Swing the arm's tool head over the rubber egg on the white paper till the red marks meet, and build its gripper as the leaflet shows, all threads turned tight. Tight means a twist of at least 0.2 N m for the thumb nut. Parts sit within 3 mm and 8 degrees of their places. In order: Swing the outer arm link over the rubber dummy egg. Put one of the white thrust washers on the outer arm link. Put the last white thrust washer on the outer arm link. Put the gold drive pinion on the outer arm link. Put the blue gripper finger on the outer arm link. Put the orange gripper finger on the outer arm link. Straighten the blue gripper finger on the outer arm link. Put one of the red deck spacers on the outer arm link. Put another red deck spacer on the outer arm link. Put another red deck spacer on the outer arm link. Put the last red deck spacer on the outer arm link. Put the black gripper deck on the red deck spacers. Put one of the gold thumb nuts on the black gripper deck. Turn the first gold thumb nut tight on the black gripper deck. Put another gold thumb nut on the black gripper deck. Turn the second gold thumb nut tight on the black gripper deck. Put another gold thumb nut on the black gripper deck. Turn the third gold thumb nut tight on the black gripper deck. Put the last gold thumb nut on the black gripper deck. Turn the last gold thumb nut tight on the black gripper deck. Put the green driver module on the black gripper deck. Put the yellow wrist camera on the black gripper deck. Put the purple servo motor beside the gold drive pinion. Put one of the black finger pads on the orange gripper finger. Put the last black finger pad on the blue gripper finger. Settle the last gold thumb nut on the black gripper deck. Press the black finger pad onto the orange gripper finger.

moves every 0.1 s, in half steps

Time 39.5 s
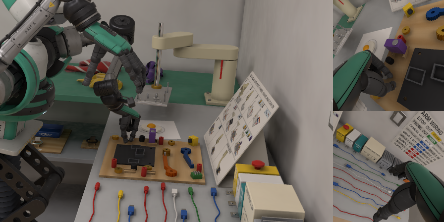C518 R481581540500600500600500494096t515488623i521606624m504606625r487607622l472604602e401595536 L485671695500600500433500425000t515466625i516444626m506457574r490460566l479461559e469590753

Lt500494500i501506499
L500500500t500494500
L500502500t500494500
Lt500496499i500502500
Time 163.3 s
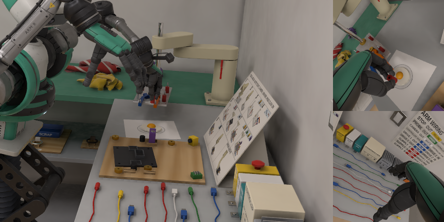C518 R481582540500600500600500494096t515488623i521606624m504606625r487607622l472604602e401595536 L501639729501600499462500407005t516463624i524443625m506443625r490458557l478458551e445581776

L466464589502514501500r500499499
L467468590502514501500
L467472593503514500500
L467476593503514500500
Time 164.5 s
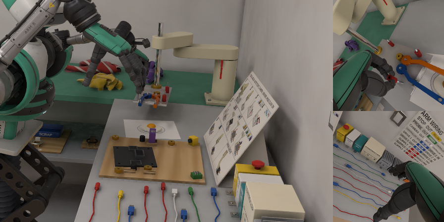C518 R481582540500600500600500494096t515488623i521606624m504606625r487607622l472604602e401595536 L487637766500600500444500417005t516463624i524443625m506443625r490458556l478458551e405613792

hold
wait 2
L500502500
L500506500t499481492m500511494r500499500
L500508500
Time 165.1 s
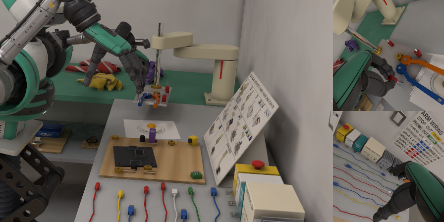C518 R481582540500600500600500494096t515488623i521606624m504606625r487607622l472604602e401595536 L487638766500600500444500417005t516463624i524443625m506443625r490457556l478458551e405613792

L500506500501500498500
L500508500
L499510502
L499512502
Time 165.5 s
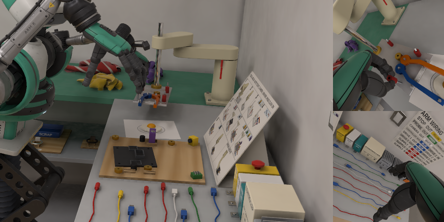C518 R481582540500600500600500494096t515488623i521606624m504606625r487607622l472604602e401595536 L487639766501600501444501417006t515464624i524444625m507443625r490457556l478458551e404613792

L499516502
L499520502
L499522502t501479492i498510496
L500500503499500502500
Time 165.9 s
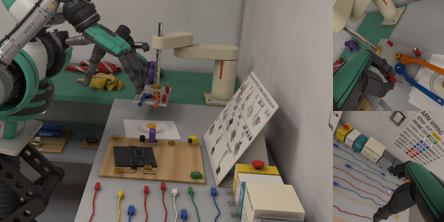C518 R481582540500600500600500494096t515488623i521606624m504606625r487607622l472604602e401595536 L487640766501600501444502417005t513464624i524445625m507443624r490457556l478458551e404613792

hold
Lt504479492
hold
L498498499
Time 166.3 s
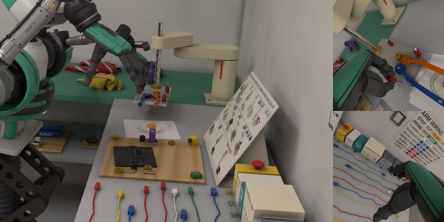C518 R481581540500600500600500494096t515488623i521606624m504606625r487607622l472604602e401595536 L487640766501600501444501417005t513464624i524444625m507443624r490457556l478458551e404613792

hold
L498498499499500502500t505478492
L498496499
L498496499500500503500
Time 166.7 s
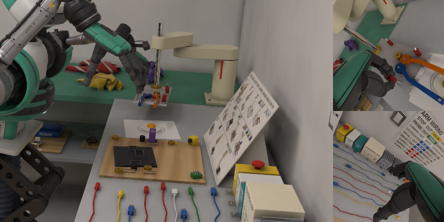C518 R481581540500600500600500494096t515488623i521606624m504606625r487607622l472604602e401595536 L487639766500600500444500417006t514464624i524444625m507443624r490457556l478458551e404613792

L498500499
L500506500
L500510500
L499510502
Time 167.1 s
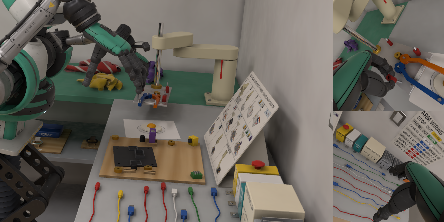C518 R481581540500600500600500494096t515488623i521606624m504606625r487607622l472604602e401595536 L487640766500600501444500417006t514464624i524444625m507443624r490457556l478458551e405613792

L499514502
L500518500t505478491i497511495
L500522500
L502500501499500502500
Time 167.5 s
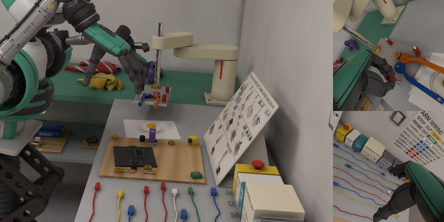C518 R481582540500600500600500494096t515488623i521606624m504606625r487607622l472604602e401595536 L487641766500600501444501417006t515464624i524444625m507443624r490457556l478458551e404613792

hold
hold
hold
hold
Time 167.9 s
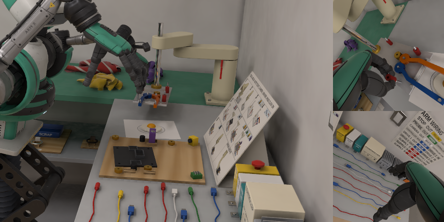C518 R481581540500600500600500494096t515488623i521606624m504606625r487607622l472604602e401595536 L487640766499600501444500417006t515464624i524443625m507443624r490457556l478458551e404612792

hold
L499500502
L497498500
L497496500498500499500
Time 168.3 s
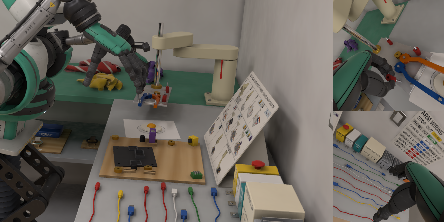C518 R481581540500600500600500494096t515488623i521606624m504606625r487607622l472604602e401595536 L487640766500600501444500417006t516464624i524443625m507443624r490457556l478458551e404613792

L497498500
L499504502
L500508500
L500510500
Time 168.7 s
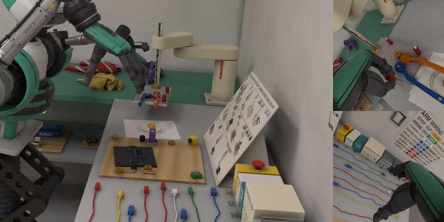C518 R481581540500600500600500494096t515488623i521606624m504606625r487607622l472604602e401595536 L486641766500600500444500417006t516464624i524443625m507444624r490457556l478458551e403613792

L500512500
L500516500t504478491m498510496
L500520500
L500524500
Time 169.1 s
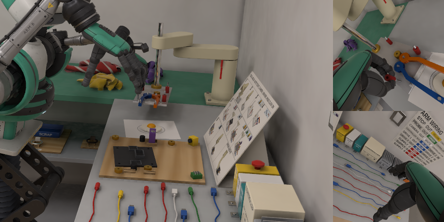C518 R481582540500600500600500494096t515488623i521606624m504606625r487607622l472604602e401595536 L486642766501600500444501417005t516464624i524444625m505445624r490457556l478458551e403613792

L502498501m500508497
hold
hold
Lt501479492i497513495
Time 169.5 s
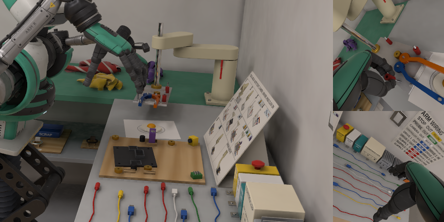C518 R481582540500600500600500494096t515488623i521606624m504606625r487607622l472604602e401595536 L487641766500600500444500417004t517463624i524443625m505445624r490457556l478458551e403613792

hold
hold
hold
L502498501
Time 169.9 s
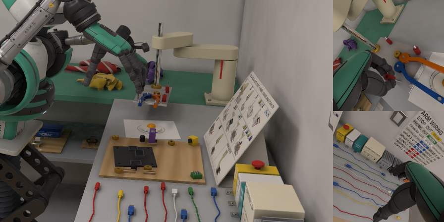C518 R481581540500600500600500494096t515488623i521606624m504606625r487607622l472604602e401595536 L487641766500600500444500417005t517463624i523442625m505445625r490457556l478458551e403613792

L501498498t500480492i498515494
L501500498
L500504500
L500508500
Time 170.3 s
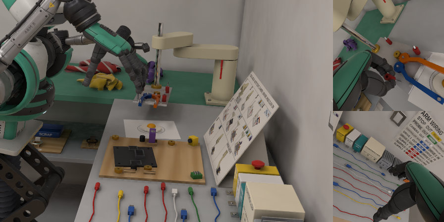C518 R481582540500600500600500494096t515488623i521606624m504606625r487607622l472604602e401595536 L487641766500600500444500417004t517463624i524443625m505445625r490457556l478458551e404613792

L500510500
L500512500
L500512500t499480492i497513495
L498510499
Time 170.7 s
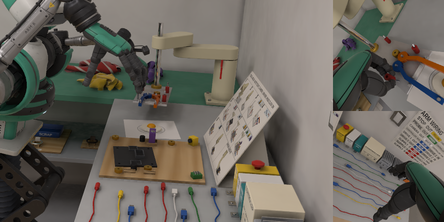C518 R481582540500600500600500494096t515488623i521606624m504606625r487607622l472604602e401595536 L487644766500600500444500417004t516463624i525443625m505444625r490457556l478458551e403613792

L500510500
L500510500
L500512500
L500512500
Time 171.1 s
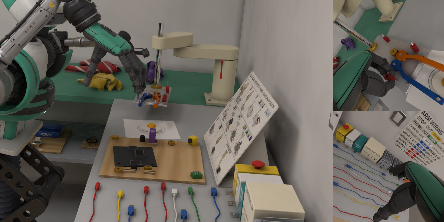C518 R481582540500600500600500494096t515488623i521606624m504606625r487607622l472604602e401595536 L487646766500600500444500417004t515463624i525444625m505444625r490457556l478458551e402613792

L500510500
L500510500
L500510500t502480492m501510495
L500510500
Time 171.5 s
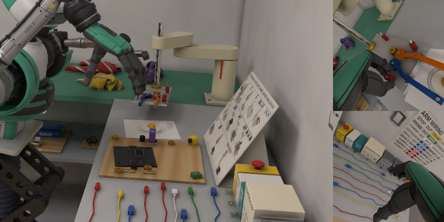C518 R481581540500600500600500494096t515488623i521606624m504606625r487607622l472604602e401595536 L487649766500600500444500417005t515463624i525444625m506443625r490457556l478458551e402613792

L500510500
L498512499
L498512499
L500510500
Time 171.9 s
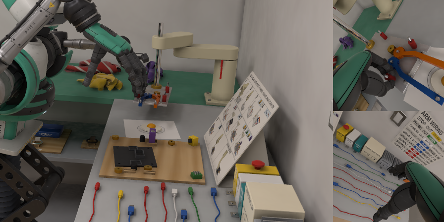C518 R481582540500600500600500494096t515488623i521606624m504606625r487607622l472604602e401595536 L487651766500600500444500417005t515463624i525444625m507443625r490457556l478458551e401613792

L500510500
L500508500
L500506500
L500504500
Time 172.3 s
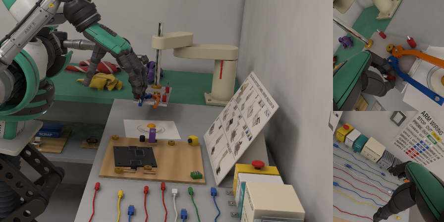C518 R481582540500600500600500494096t515488623i521606624m504606625r487607622l472604602e401595536 L487652766500600500444500417005t515463624i525444625m507443625r490457556l478458551e401613792

L500504500
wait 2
Lt501489496i497507497m499506497
Lt500499500i500501500m500501500
Lt500501500i500499500m500499500
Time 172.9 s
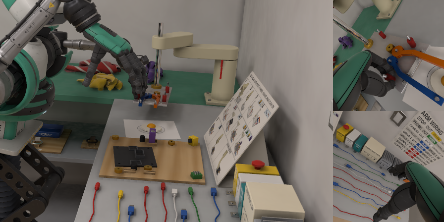C518 R481582540500600500600500494096t515488623i521606624m504606625r487607622l472604602e401595536 L487653766500600500444500417006t515464624i525443625m506443625r490457556l478458551e401613792

Lt500501500i501498500m501498500
Lt500501500i500498500m500497500
Lt500502500i500497500m500497500
Lt500506500i500494500m500494500r500501502l500501501
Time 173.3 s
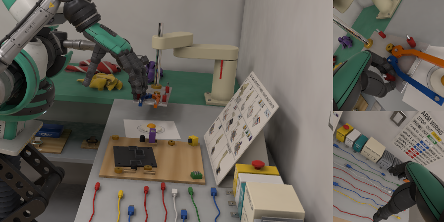C518 R481582540500600500600500494096t515488623i521606624m504606625r487607622l472604602e401595536 L487653766500600500444500417011t515466624i525441625m507440625r490457556l478458551e401613792

Lt500507500i500493500m500495500r500500504l501502505
Lt500506500i499495500r500501504l500501503
Lt500501500i499495500r500502506l501502505
L500490500t500503500i499491500m500496500r500502505l500501504
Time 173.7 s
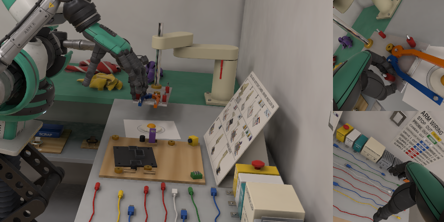C518 R481582540500600500600500494096t515488623i521606624m504606625r487607622l472604602e401595536 L487653766500600500444500417022t515473624i524436625m507435625r490458561l478460555e401613792

L500470500500498500500t500508500i499484500m500490500r500501504
L501448498500494500500t500509500i498484500e521498500
L501432496500488500500i499491500r500500502l501500501
L503434487502482501500i500501500
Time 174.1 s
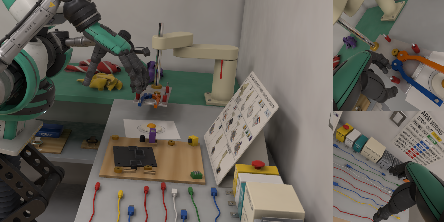C518 R481581540500600500600500494096t515488623i521606624m504606625r487607622l472604602e401595536 L487643765501600500448500415042t515480624i522420625m507426625r490459565l478461559e405612792

L502456476502476501500i501504501
L502478470502474501500i501504501
L502492476500480500500
L502498483499488502500
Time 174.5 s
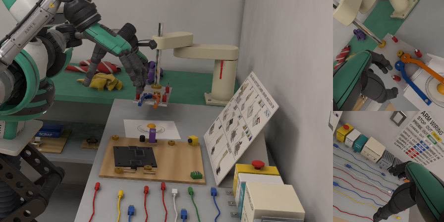C518 R481582540500600500600500494096t515488623i521606624m504606625r487607622l472604602e401595536 L487637760500600501463501407042t515482624i524425626m507425625r490460566l479461559e415604792

L502502483497492500500
L503502484499492502500
L500500487500490500500e522480495
L499498489500488500500e520480496
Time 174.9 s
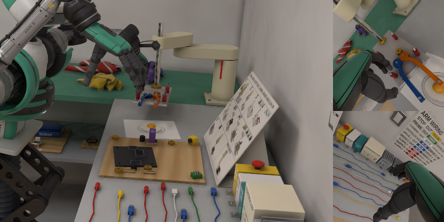C518 R481581540500600500600500494096t515488623i521606624m504606625r487607622l472604602e401595536 L488637757500600500470500405041t515482624i524425626m507425625r490460566l479461559e419601791

L500500484500486500500
L502504467500478500500
L503504450500468500500e559414469
L505504441500462500500e568414458
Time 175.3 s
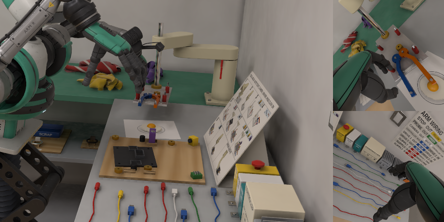C518 R481581540500600500600500493096t515488623i521606624m504606625r487607622l472604602e401595536 L488638750500600500485500401042t515482624i524425626m507425625r490460566l479461559e428589788

L507504440500462500500
L505504439499462502500
L504508440499462502500e564452444
L504508440499462502500e558462444
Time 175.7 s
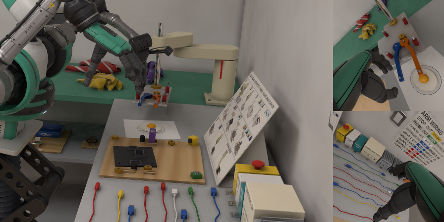C518 R481581540500600500600500494096t515488623i521606624m504606625r487607622l472604602e401595536 L489639737500600501514501401042t515482624i524425626m507425625r490460566l479461559e442577777

L504508440500462500500e554474446
L505508439498462499500e548480447
L505510439498462499500
L504510440497464500500
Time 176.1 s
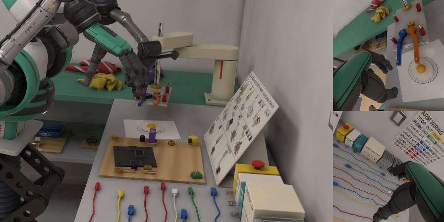C518 R481582540500600500600500494096t515488623i521606624m504606625r487607622l472604602e401595536 L490641724500600501541501409042t515482624i524425626m507425625r490460566l479461559e453572765

L505512441497464500500
L505514441497462500500
L504514440500462500500
L504514440500462500500
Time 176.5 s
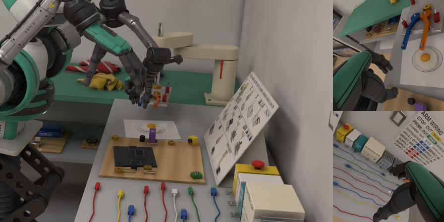C518 R481581540500600500600500494096t515488623i521606624m504606625r487607622l472604602e401595536 L491644711500600501564501424042t515482624i524425626m507425625r490460566l479461559e462572754

L504516440498462499500e528504455
L505518441497462500500
L505518441497462500500
L505520441498462499500
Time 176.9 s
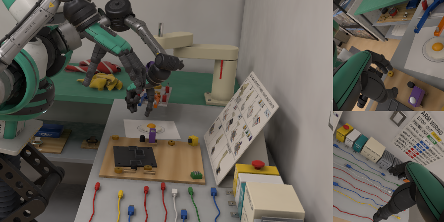C518 R481582540500600500600500494096t515488623i521606624m504606625r487607622l472604602e401595536 L492647698499600500583501445042t515482624i524425626m507425625r490460566l479461559e467574745

L505520441498462499500
L504520440498462499500
L504520440498462499500
L505520441498462499500
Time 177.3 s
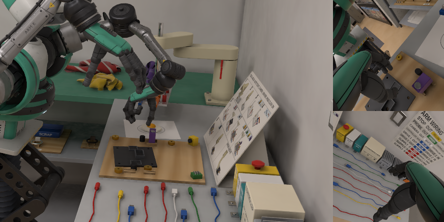C518 R481582540500600500600500494096t515488623i521606624m504606625r487607622l472604602e401595536 L494652686500600501595500470042t515482624i524425626m507425625r490460566l479461559e472578738

L505520441497462500500
L504522443497464500500
L504522443498464499500
L505520449498464499500
